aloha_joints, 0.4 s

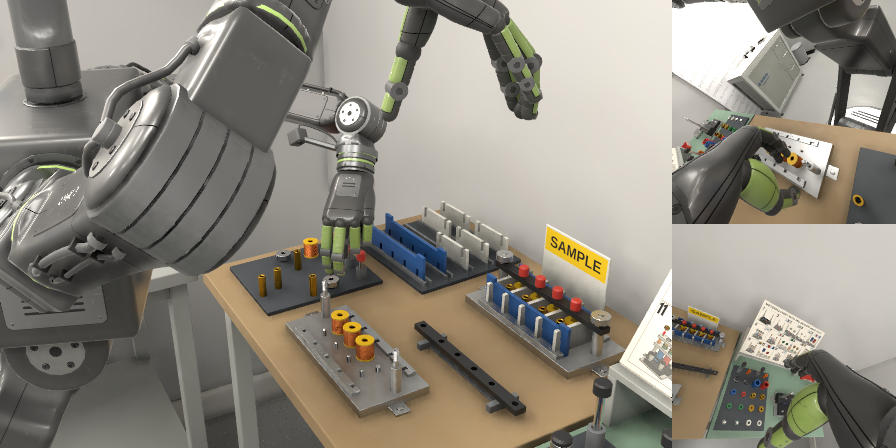R joints 132 51 -82 103 -84 101 -127, 424 -219 1335, 0 0 -100, 100 0 0, 96, tips 15 -12 123, 21 106 124, 4 106 125, -13 107 122, -28 104 102. L joints 67 63 -74 111 114 -73 -67, 357 199 963, -2 -1 -100, 31 95 -2, 41, tips 15 -19 124, 24 -75 125, 7 -75 126, -10 -41 65, -21 -40 59. Torso joints 467. Base. Camera 251 -884 1542, 8 90 -43, 99 -11 -3
[1.167, 1.102, -1.296, 1.936, 1.981, -1.270, -1.177, 0.42, 0.015, -0.019, 0.124, 0.024, -0.075, 0.125, 0.007, -0.075, 0.126, -0.010, -0.041, 0.065, -0.021, -0.040, 0.059, 2.302, 0.884, -1.433, 1.792, -1.472, 1.757, -2.219, 1.00, 0.015, -0.012, 0.123, 0.021, 0.106, 0.124, 0.004, 0.106, 0.125, -0.013, 0.107, 0.122, -0.028, 0.104, 0.102, 0.467, 0.000, 0.000, 0.000]

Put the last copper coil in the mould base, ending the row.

[1.087, 1.369, -1.241, 1.907, 2.077, -1.281, -1.345, 0.42, 0.015, -0.020, 0.124, 0.024, -0.075, 0.125, 0.006, -0.075, 0.126, -0.010, -0.041, 0.066, -0.021, -0.039, 0.060, 2.301, 0.883, -1.434, 1.791, -1.473, 1.757, -2.220, 1.00, 0.015, -0.012, 0.123, 0.021, 0.106, 0.124, 0.004, 0.106, 0.125, -0.013, 0.107, 0.122, -0.028, 0.104, 0.102, 0.467, 0.000, 0.000, 0.000]
